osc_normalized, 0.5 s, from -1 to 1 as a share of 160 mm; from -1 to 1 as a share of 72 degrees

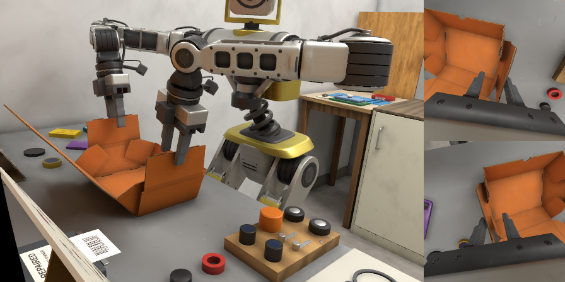R 392 -129 136, 2 25 -97, 7 97 25, 35. L 413 135 137, -1 -24 -97, 7 97 -24, 43. Base. Camera 850 695 391, -67 -68 -30, -73 69 5

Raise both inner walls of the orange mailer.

[-0.042, -0.597, 0.075, -0.023, -0.001, -0.001, 0.67, 0.008, 0.159, 0.162, 0.037, 0.070, 0.349, -0.22, 0.000, 0.000, 0.000]
